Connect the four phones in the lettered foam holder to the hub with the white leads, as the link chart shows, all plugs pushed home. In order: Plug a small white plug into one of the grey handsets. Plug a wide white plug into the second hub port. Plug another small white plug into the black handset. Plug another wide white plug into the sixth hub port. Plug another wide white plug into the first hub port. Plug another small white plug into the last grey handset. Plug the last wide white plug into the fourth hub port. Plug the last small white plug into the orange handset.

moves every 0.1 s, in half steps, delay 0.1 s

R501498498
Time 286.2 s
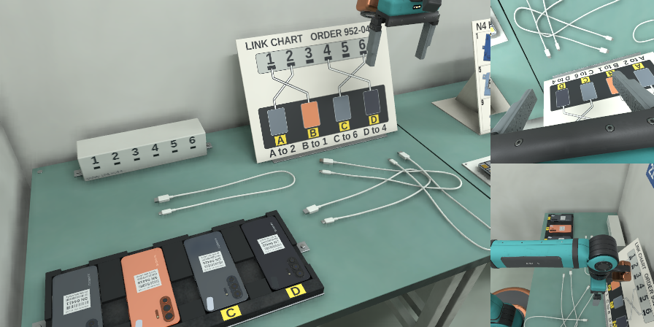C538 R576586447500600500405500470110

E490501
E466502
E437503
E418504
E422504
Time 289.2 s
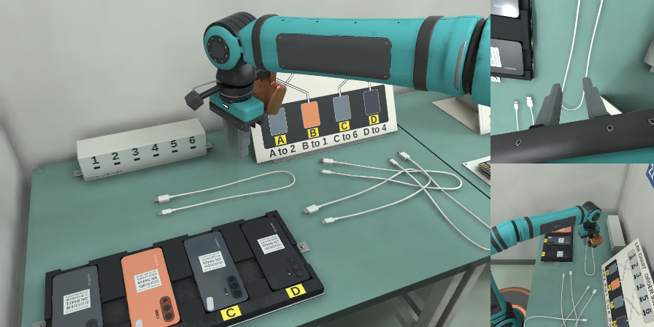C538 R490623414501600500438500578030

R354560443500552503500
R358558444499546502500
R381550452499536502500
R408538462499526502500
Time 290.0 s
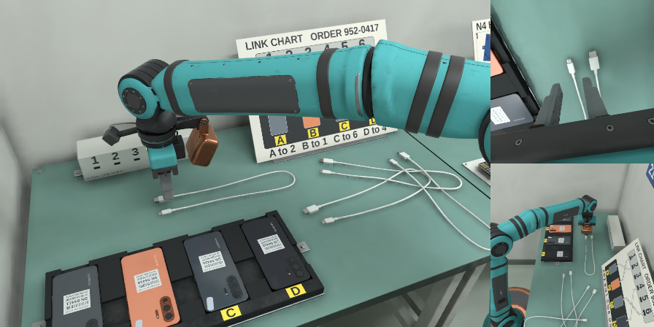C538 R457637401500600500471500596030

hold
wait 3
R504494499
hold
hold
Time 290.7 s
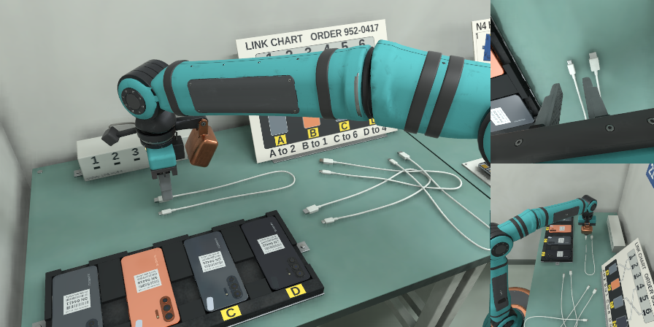C538 R456637401500600500471500596030

hold
hold
R501518498500498500492
R499540498500496500500
R497562497500494500500
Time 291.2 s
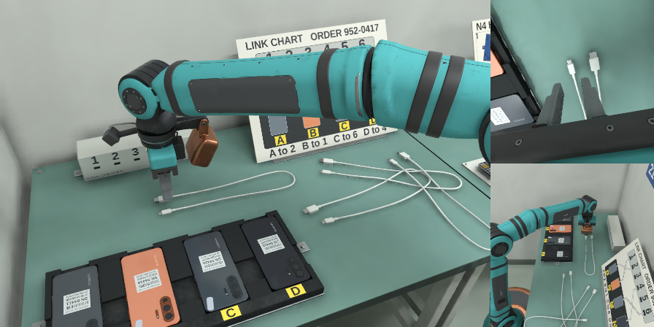C538 R456638401500600500470500595022

R497568497500494500500
R499558497
R501544498
R503524499
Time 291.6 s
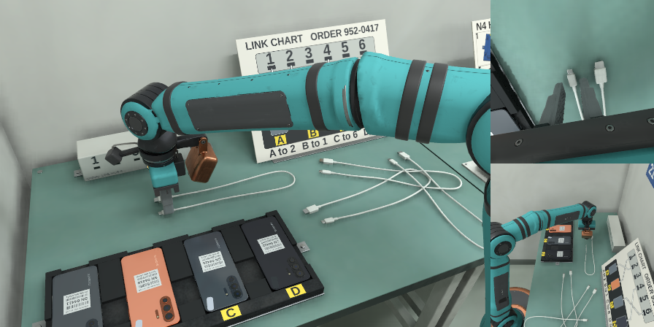C538 R456649401500600500467500595022

R503510499
hold
hold
R503498499500500500478
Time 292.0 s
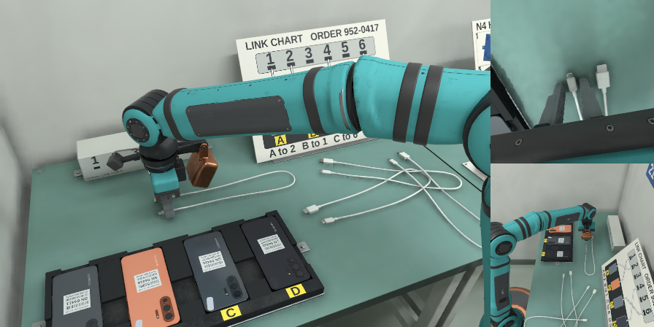C538 R456651401500600500467500594022

hold
hold
hold
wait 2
R499472497500494500500
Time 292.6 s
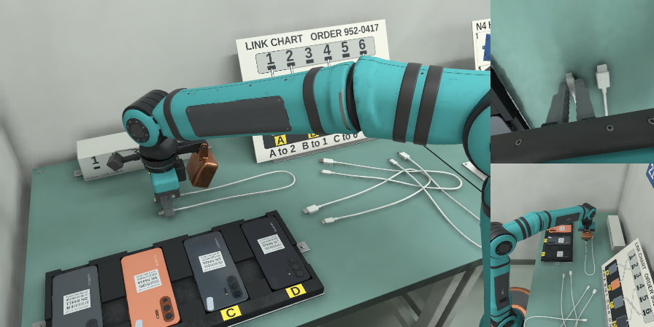C538 R456651401500600500467500594011

R494448494500486500500
R479436486500462500500
R467442479500438500500
R457460473500420500500
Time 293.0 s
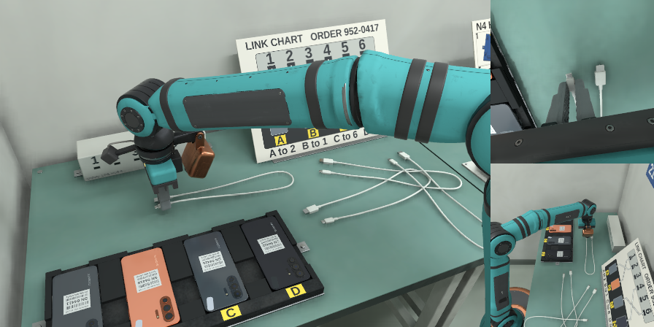C538 R454644400500600500456500590011

R454472472500414500500
R456482471499412502500
R456490471499410501500
R457494471500410503500
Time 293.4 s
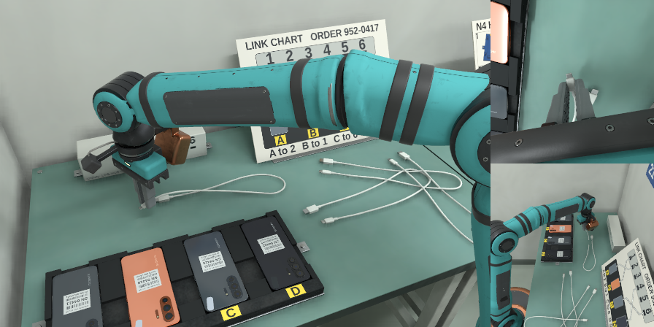C538 R446640395501600500420501560011

R456496473501410502500
R456496472501410502500
R453496472500410500500
R447498468498410500500
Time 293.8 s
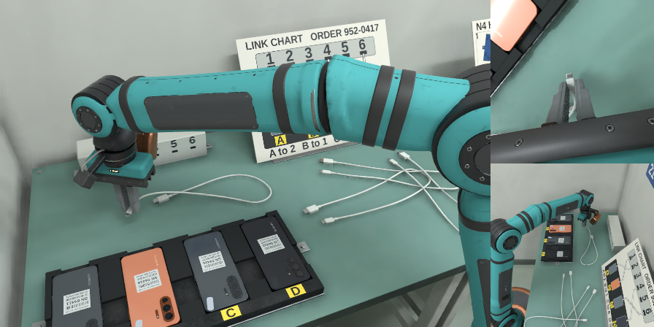C538 R439640391500600500401500513011

R437498460498414500500
R419500445500436502500
R405504433500462502500
R408512421
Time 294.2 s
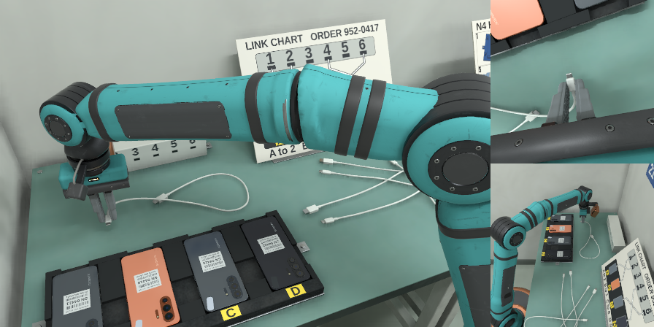C538 R428640384501600500405500469011

R428524419
R460528428
R488524446
R501516468
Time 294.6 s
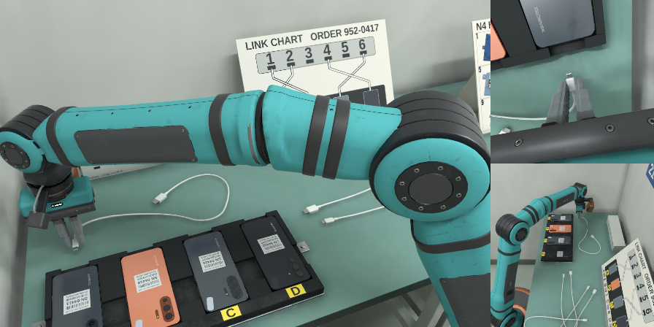C538 R416644372500600500406500465011

R506508485500500500500
hold
hold
R503496499
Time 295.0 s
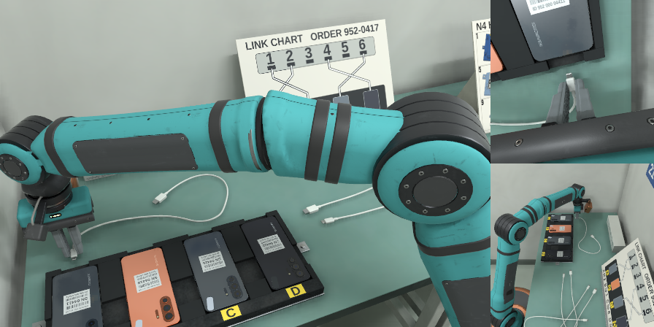C538 R417646370500600499406500465011

hold
R505498493500504500500
R509500482500510500500
R511502474498514499500
R512502470500514500500
R512502475
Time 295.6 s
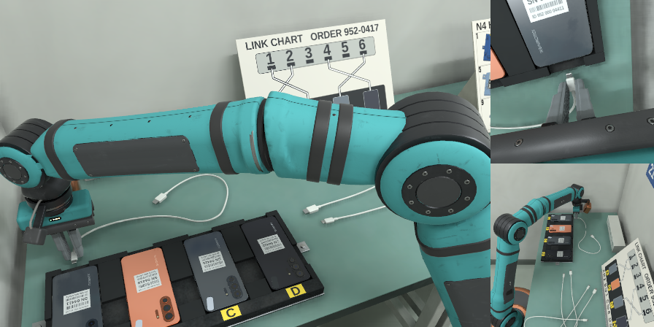C538 R418647368501600499405500469011

R511500478
R511500484
R508498492
R509498496
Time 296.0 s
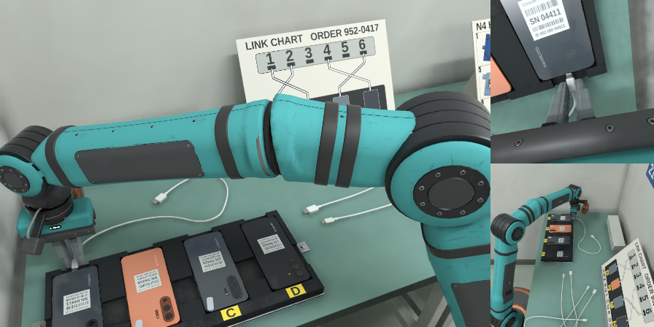C538 R419647364500600499404500473011

R511496497498500499500
R509496496498496499500
R506496493498488499500
R504496493498484499500
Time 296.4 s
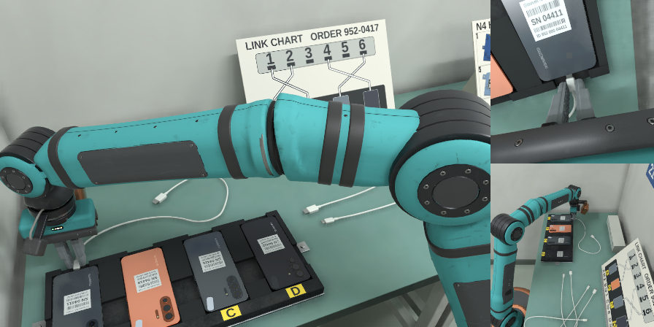C538 R420648364500600499404500473011

R502496492498486499500
R502496492498490499500
hold
hold
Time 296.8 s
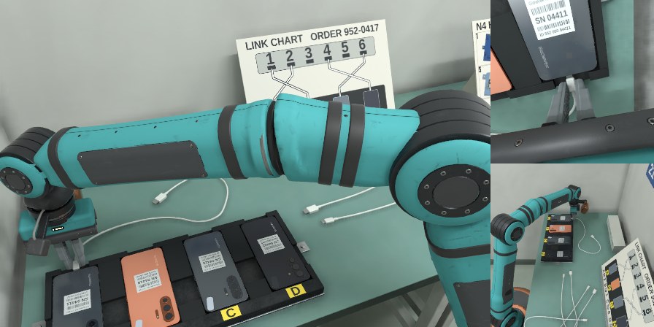C538 R419648364500600499406499466011

hold
R503496491
R505496487
R506496483
